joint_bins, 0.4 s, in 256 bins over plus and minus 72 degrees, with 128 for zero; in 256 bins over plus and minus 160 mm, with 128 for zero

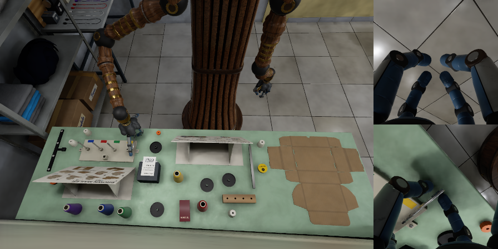R joints 93 67 -123 100 59 -65 -71, 444 -547 778, 0 0 -100, -3 100 0, 19, tips 0 -19 178, 145 0 159, 0 19 178, -146 0 158. L joints 91 -1 50 50 1 -50 -51, -178 442 425, 0 0 -100, 0 -100 0, 30, tips 0 24 178, 25 0 179, 0 -25 179, -25 0 179. Torso joints 475. Base. Camera 977 -105 1975, -46 -7 -89, -6 100 -5

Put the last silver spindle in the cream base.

128 129 128 130 128 127 128 27 128 128 128 128 128 128 128 128 128 128 128 128 128 128 128 128 128 128 128 39 128 128 128 128 128 128 128 128 128 128 128 128 128 128 128 128
